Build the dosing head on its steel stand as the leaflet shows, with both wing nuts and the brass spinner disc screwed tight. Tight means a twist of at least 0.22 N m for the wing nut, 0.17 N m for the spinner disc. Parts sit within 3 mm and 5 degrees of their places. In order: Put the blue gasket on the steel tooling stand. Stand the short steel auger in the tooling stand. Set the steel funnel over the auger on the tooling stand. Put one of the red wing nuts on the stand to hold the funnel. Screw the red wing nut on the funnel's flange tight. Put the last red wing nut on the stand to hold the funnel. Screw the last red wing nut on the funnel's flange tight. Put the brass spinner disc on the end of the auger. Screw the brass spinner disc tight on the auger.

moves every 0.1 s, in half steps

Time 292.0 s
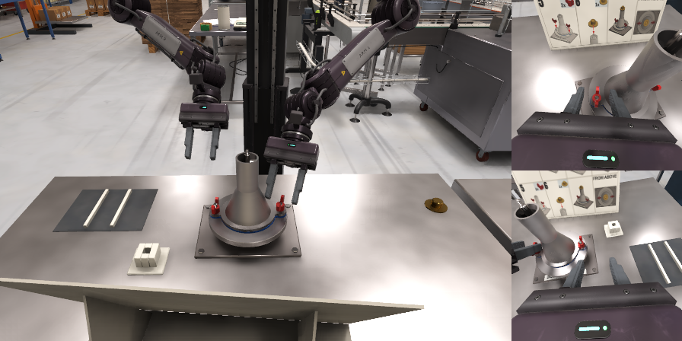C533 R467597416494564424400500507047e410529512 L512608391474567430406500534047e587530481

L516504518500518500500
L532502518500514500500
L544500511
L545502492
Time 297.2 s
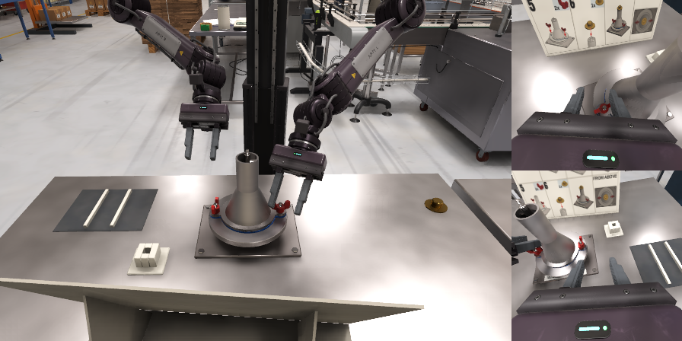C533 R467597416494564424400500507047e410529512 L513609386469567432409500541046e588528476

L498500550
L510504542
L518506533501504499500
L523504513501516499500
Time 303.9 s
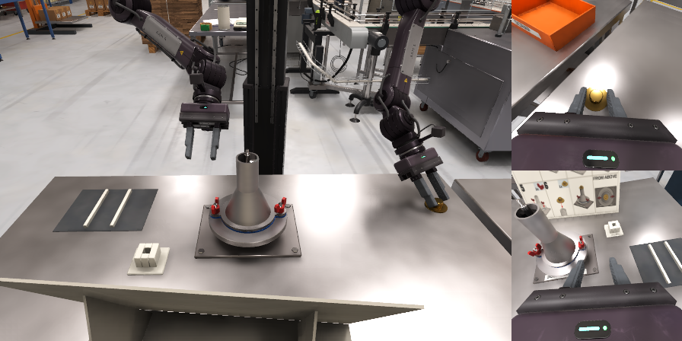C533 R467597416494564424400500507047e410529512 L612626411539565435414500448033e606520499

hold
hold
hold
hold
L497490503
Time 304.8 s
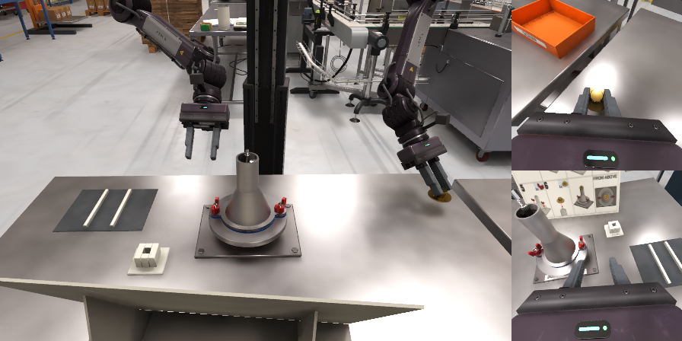C533 R467597416494564424400500507047e410529512 L612616412539565435414500448025e612515501

L499458501
L497474500
hold
L499496501e497504506
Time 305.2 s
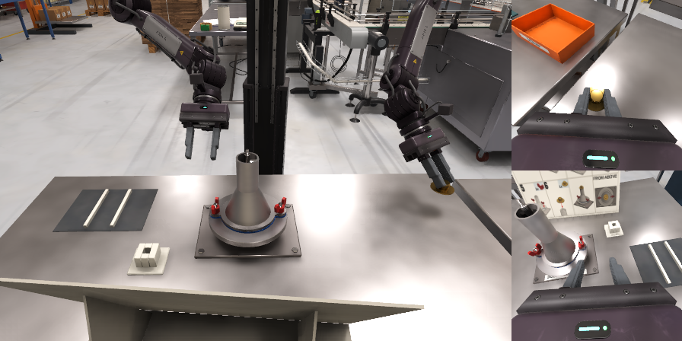C533 R467597416494564424400500507047e410529512 L612612411539565435414500448025e616511501

hold
hold
hold
L479490499500504500500
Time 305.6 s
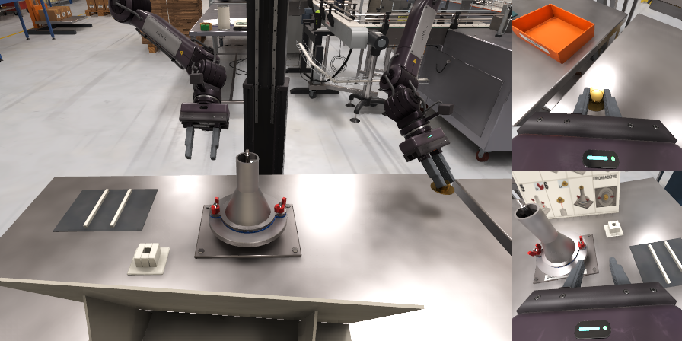C533 R467597416494564424400500507047e410529512 L611612411539565434414500449025e615512502

L455482496500510500500
L430474493500518500500
L412466490500524500500
L400462487499526499500
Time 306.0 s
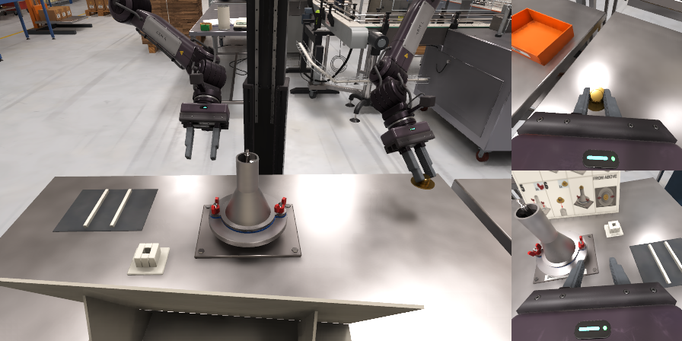C533 R467597416494564424400500507047e410529512 L595606409529565430408500462025e616511501

L393462486499528499500
L392462488500528500500
L392460488500528500500
L392462490500530500500
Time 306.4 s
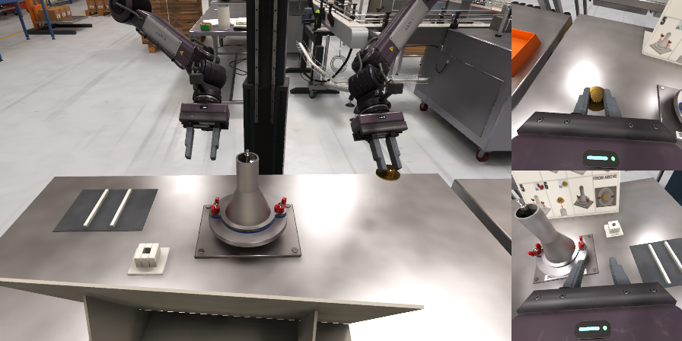C533 R467597416494564424400500507047e410529512 L571597406513565425401500483025e615512498

L393460489499528501500
L393460489499528501500
L392462490500528500500
L392462490500528500500
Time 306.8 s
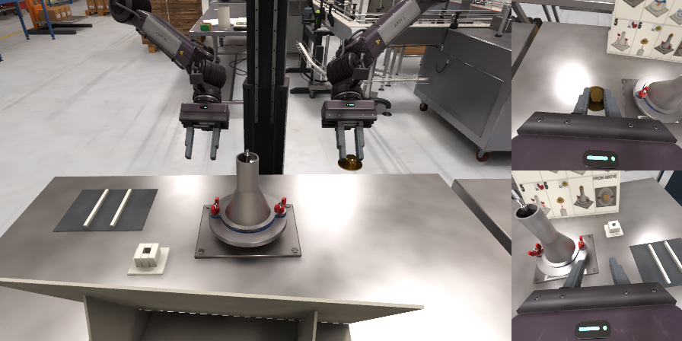C533 R467597416494564424400500507047e410529512 L547589403497565424400500504025e612515494

L392460490500528500500
L393460492500528500500
L393460492500530500500
L393460492500530500500e468524476
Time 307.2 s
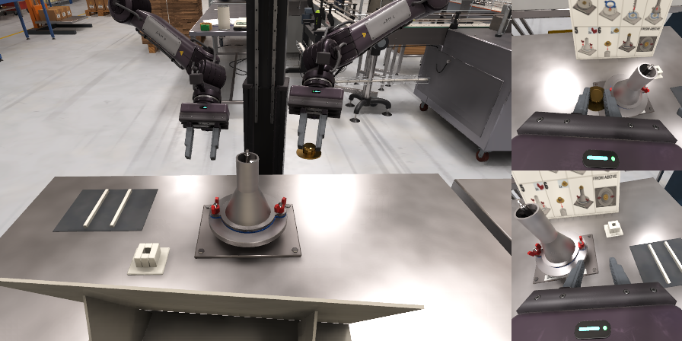C533 R467597416494564424400500507047e410529512 L523581400480565426404501527025e607519488

L395462493501528501500
L401464493500526503500
L411466494499524501500
L433474496500518500500
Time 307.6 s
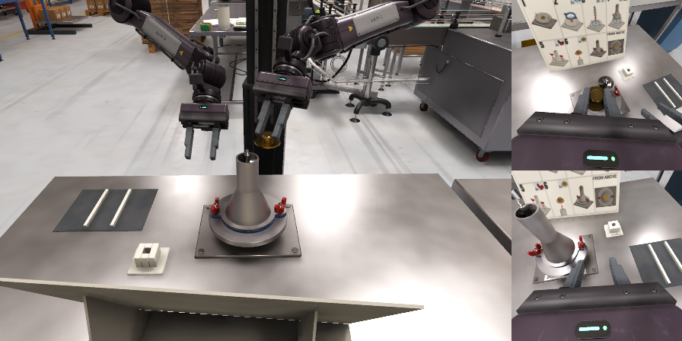C533 R467597416494564424400500507047e410529512 L502573398466565431410500544025e599524482

L457482499500512500500
L480490501
hold
L500498503
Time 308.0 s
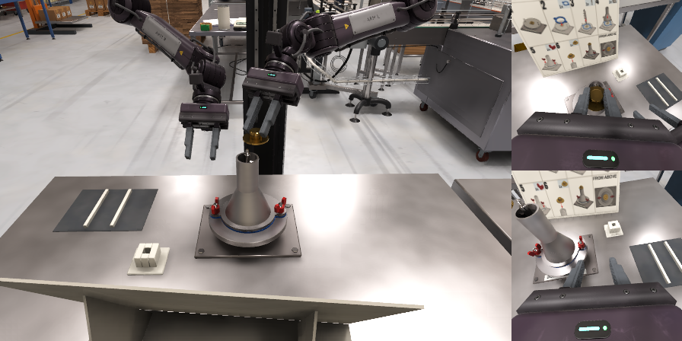C533 R467597416494564424400500507047e410529512 L498572398464565433412500547025e596525480

hold
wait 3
L503500503
hold
hold
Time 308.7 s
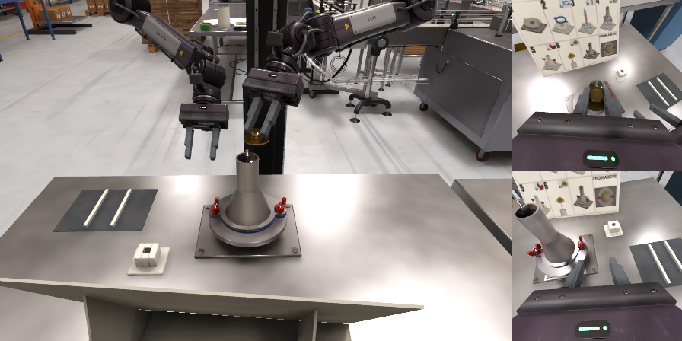C533 R467597416494564424400500507047e410529512 L499572398464565433412500547025e596525480

hold
L489498485500502500500
L479500470
L479500467
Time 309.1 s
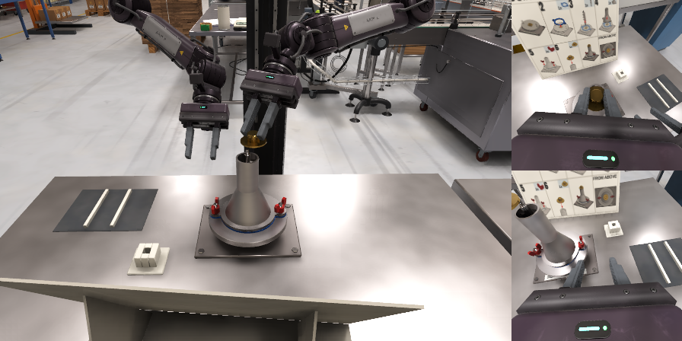C533 R467597416494564424400500507047e410529512 L496572395463565433412500548025e593526478

L482500472
L489502485
L499508499
L502510504
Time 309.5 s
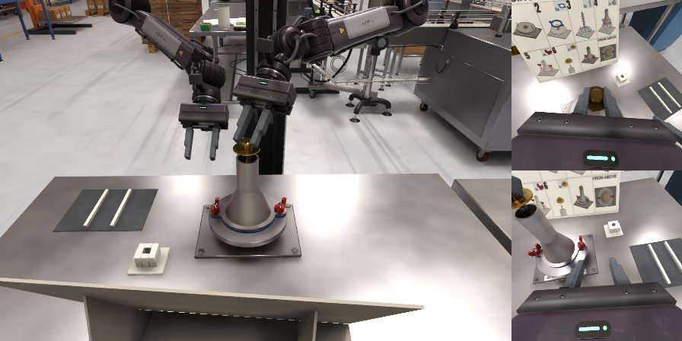C533 R467597416494564424400500507047e410529512 L494574390463565433412500548025e590527476

L503512503e492504506
hold
L500504503
hold
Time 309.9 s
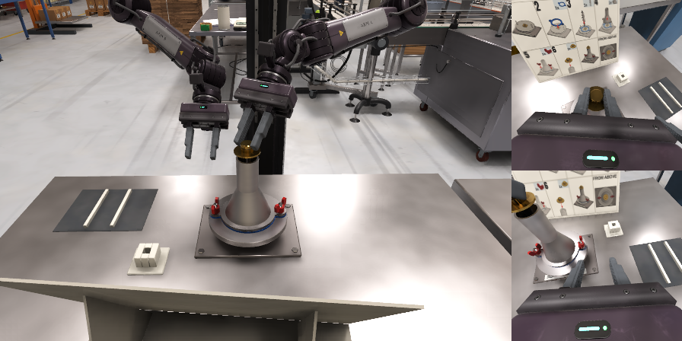C533 R467597416494564424400500507047e410529512 L494575390463564433412500548025e589527477

hold
L500504503501500499514
L500504503501500499511
hold
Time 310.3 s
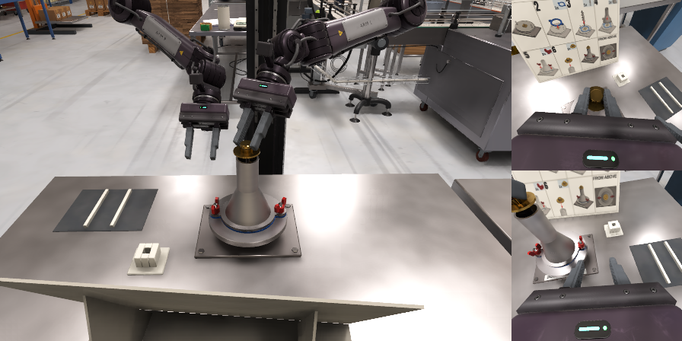C533 R467597416494564424400500507047e410529512 L494575390464565433412500548029e589528476

hold
hold
hold
hold
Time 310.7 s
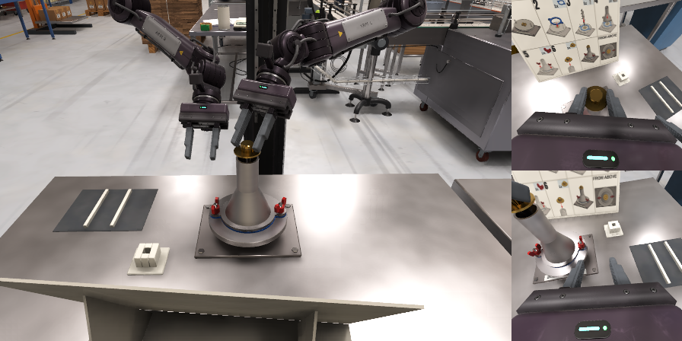C533 R467597416494564424400500507047e410529512 L494575390464565433412500548036e589528476

Le513484474
Le523466448
Le523460442
Le519458444
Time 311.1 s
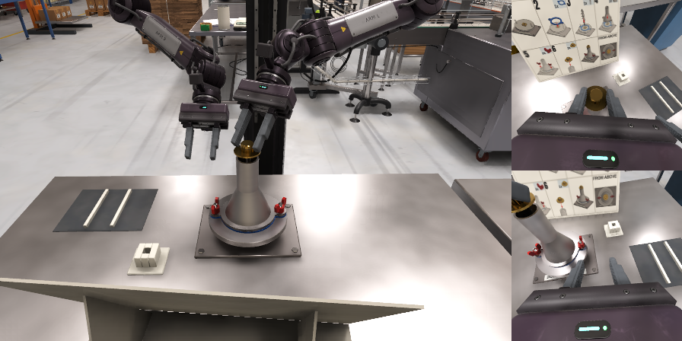C533 R467597416494564424400500507047e410529512 L494575390464565433412500548036e593522468

Le513456444
Le508456447
Le505456450
Le501456452
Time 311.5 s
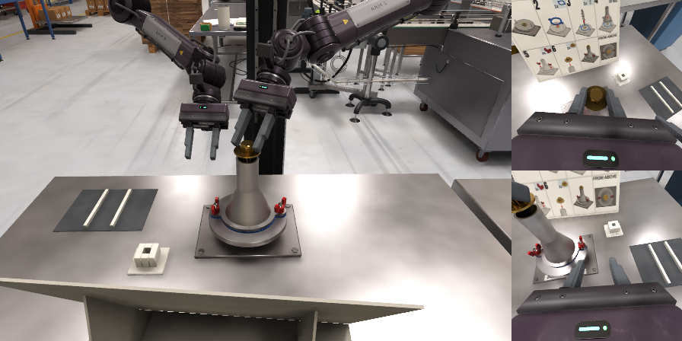C533 R467597416494564424400500507047e410529512 L494575390464565433412500548036e595512456

Le498454452
Le492452452
Le490452455
Le485452457
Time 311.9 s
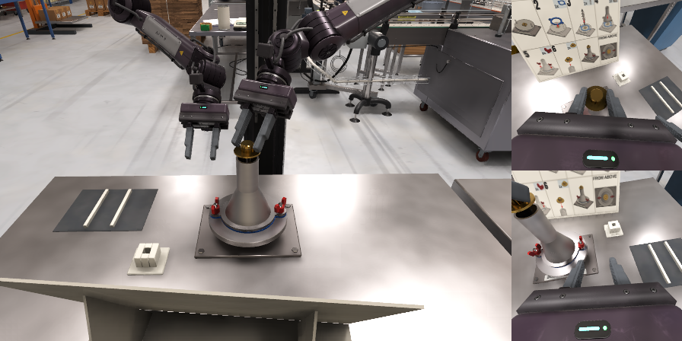C533 R467597416494564424400500507047e410529512 L494576390464565433412500548036e594501446

Le481452458
Le477450460
Le473450461
Le469448463
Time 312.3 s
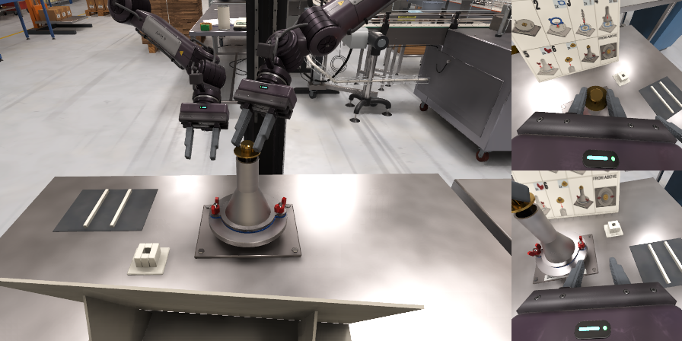C533 R467597416494564424400500507047e410529512 L494576390464565433412500548036e589490437

Le465446465
L500498503500500500500e458446466
Le455444469
Le451446474
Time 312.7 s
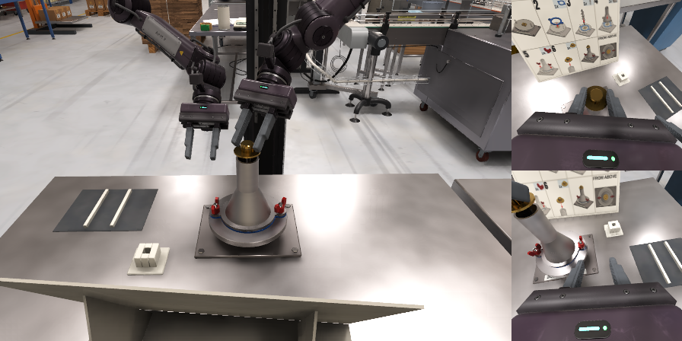C533 R467597416494564424400500507047e410529512 L494575390463565433412500548036e580478429

L499498501501500499500e451452479
L499498501510500495500e468462487
L500498503518500489500
L502496504523500486500
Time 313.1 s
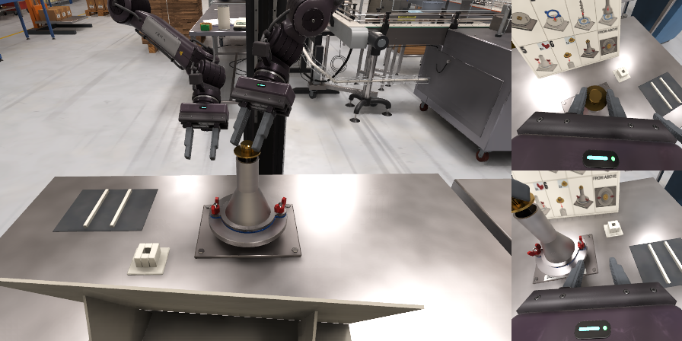C533 R467597416494564424400500507047e410529512 L494575391467573440413500548036e573470426

L503496503529500483500
L503498503532500483500e483486495
L502500504533500482500
L502500504532500480500
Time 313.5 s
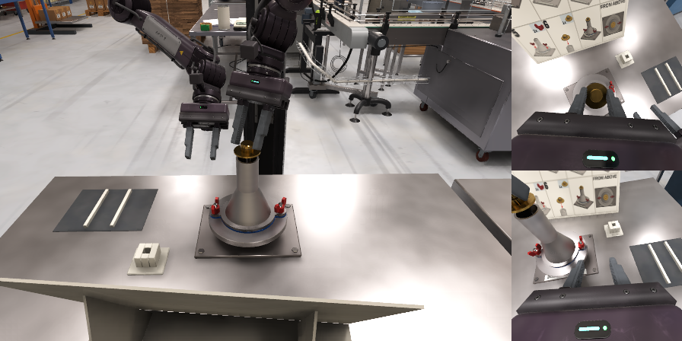C533 R467597416494564424400500507047e410528512 L494575391477589459413500548036e571467426

L502500504530500482500
L502500504532500483500
L503502506532500483500
L503502506530500482500
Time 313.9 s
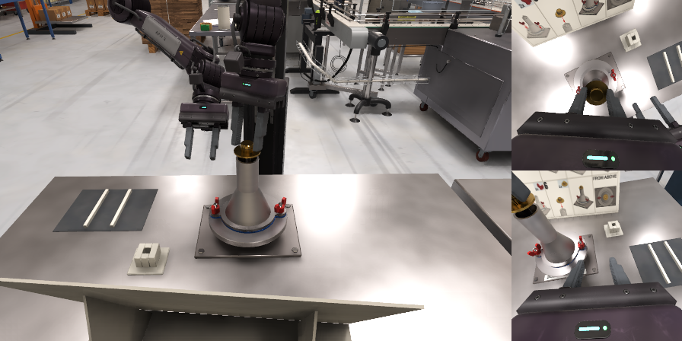C533 R467597416494564424400500507047e410528512 L495576391490598482413500549036e562467425

L502502507530500482500
L500502506526500486500
L502502504519492491500
L503500503510458495500
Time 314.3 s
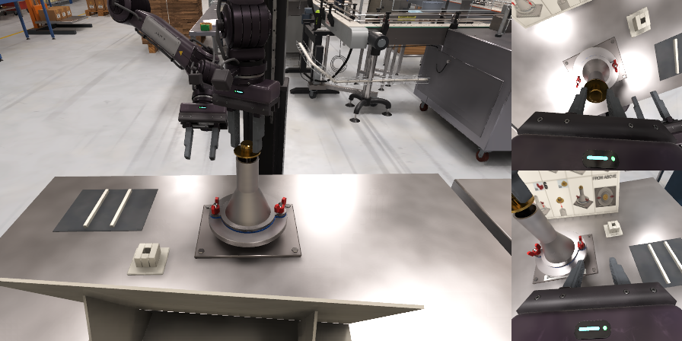C533 R467597416494564424400500507047e410528512 L494577392500600500409500542036e551468425

L503498503503422497500
L504500504500406500500
L503500503499404501500
L501500501500402500500
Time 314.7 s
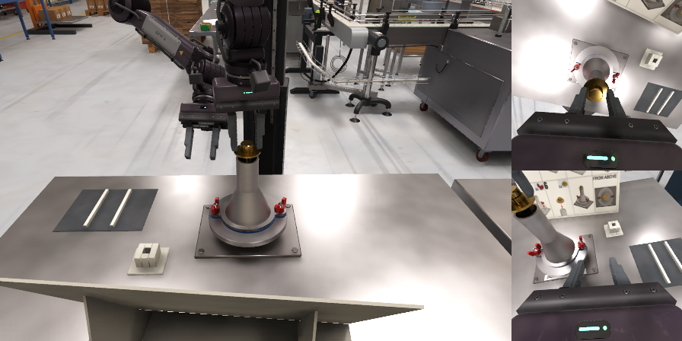C533 R467597416494564424400500507047e410528512 L495577392500600500404500472036e552474425

L501498501500402500500e500520503
L503498503500404500500
L501498501499404499500
L501500501499402499500
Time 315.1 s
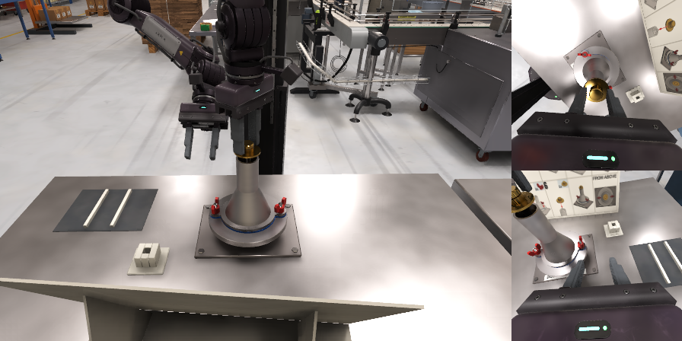C533 R467597416494564424400500507047e410529512 L495577392500600500449500414036e554479426

L502500504500402500500
L502498504500404500500
L501498501500404500500
L503498503500402500500
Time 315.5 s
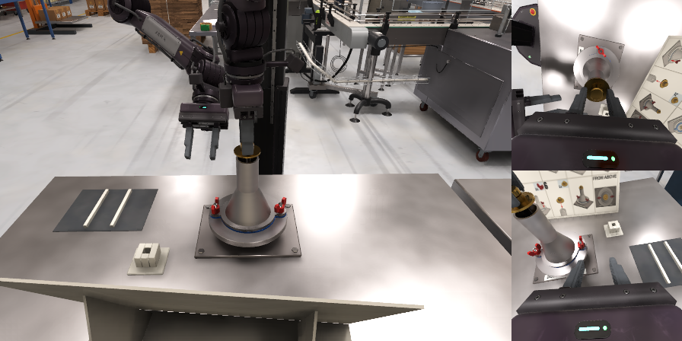C533 R467597416494564424400500507047e410529512 L495577392500600500522500402036e554484428

L502500504500402500500e496506502
L501498501500404500500e494496500
L501498501500410500500e493494499
L502498504500444500500
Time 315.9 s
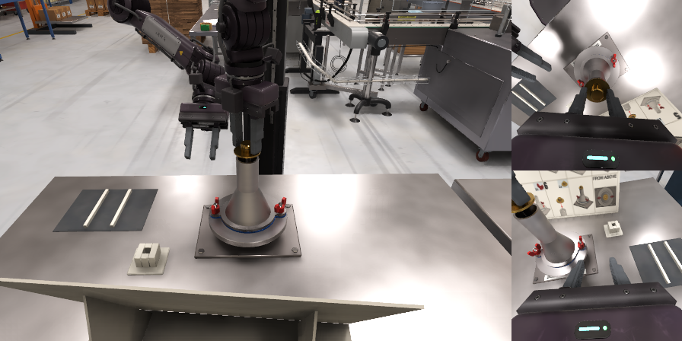C533 R467597416494564424400500507047e410529512 L495577392500600500579500438036e554485428

hold
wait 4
L503498503
hold
hold
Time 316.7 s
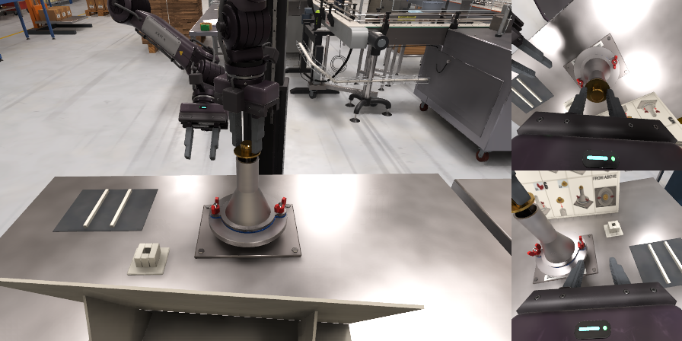C533 R467597416494564424400500507047e410529512 L495577392500600500580500441036e555485428

hold
L503498503500500500464
hold
hold
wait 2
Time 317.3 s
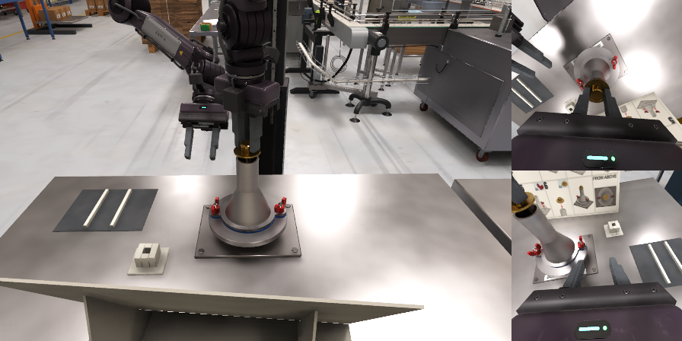C533 R467597416494564424400500507047e410529512 L495577392500600501580500441026e555485428

hold
L500498503499522501500
L500498503499564501500
L500498503500592500500e491474495
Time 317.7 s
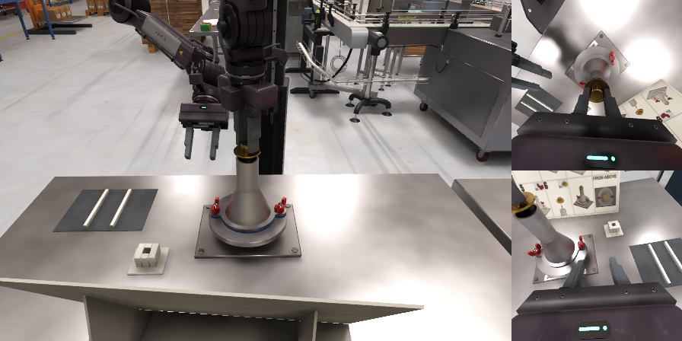C533 R467597416494564424400500507047e410529512 L495577392500600500557500418025e555484427

L500498503500602500500
L500498503500602500500
L500498503500602500500
L500498503500602500500
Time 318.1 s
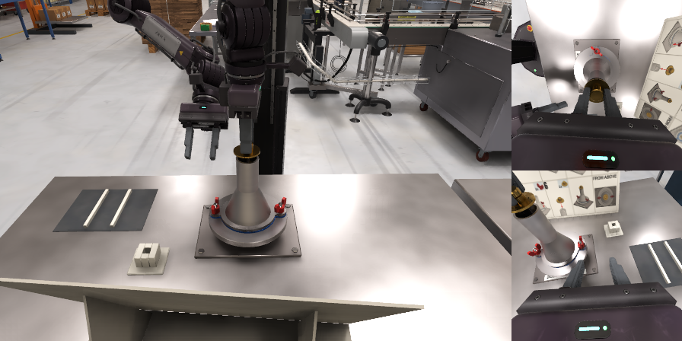C533 R467597416494564424400500507047e410529512 L495577392500600500482500402025e554478426

L502498504500602500500e487472496
L502498504500600500500
L501498501500602500500
L501498501500602500500
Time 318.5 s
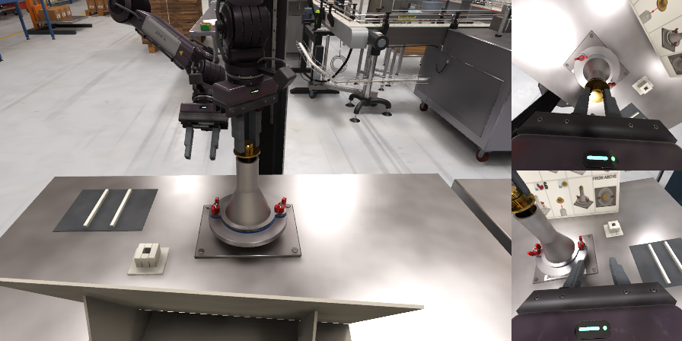C533 R467597416494564424400500507047e410529512 L495577392500600500418500443025e551472425

L501498501500600500500
L502498504500600500500e483472501
L502498504500602500500
L501498501500602500500
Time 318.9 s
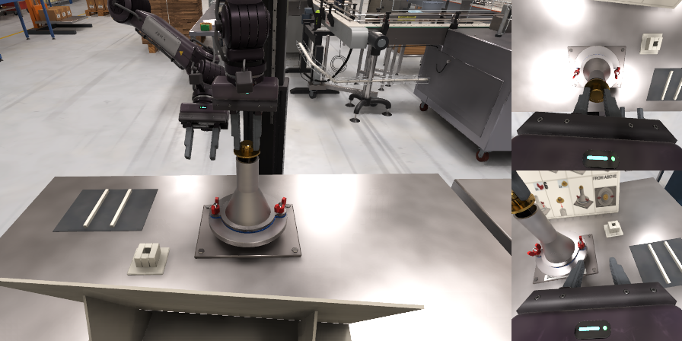C533 R467597416494564424400500507047e410529512 L495577392501600500402501518025e548466425

L501498501500602500500e492494503
L503498503500602500500e497502500
L503498503501602501500e497502500
L501498501501600501500e496506499
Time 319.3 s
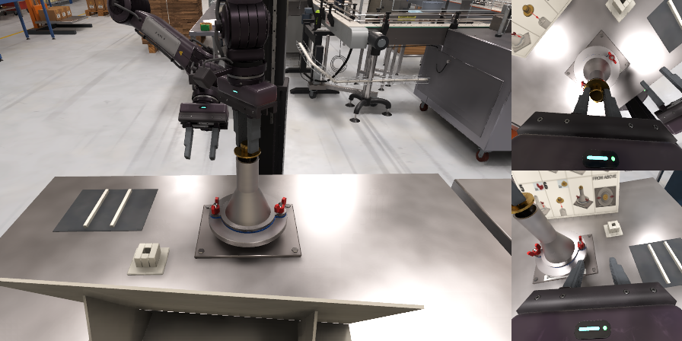C533 R467597416494564424400500507047e410529512 L495577392500600500443500582025e548465425

L500498503500600500500e496506502
L502498504500602500500e497506500
L502498504501602501500e496502499
L502498504501602501500e497502500
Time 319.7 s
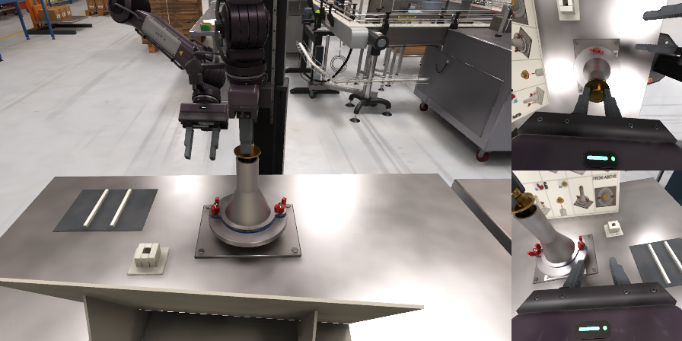C533 R467597416494564424400500507047e410529512 L495577392500600500517500598025e548465425

L502498504500602500500e496504499
L501498501500578500500
L501498501501536501500
hold
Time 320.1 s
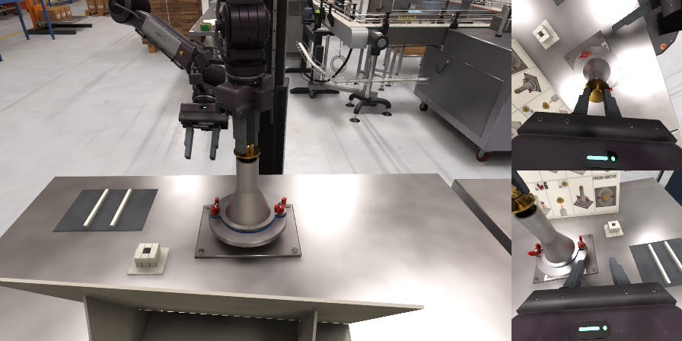C533 R467597416494564424400500507047e410529512 L495577392500600500559500581025e547464425

hold
L503498503500500500514
L503498503500500500508
hold
hold
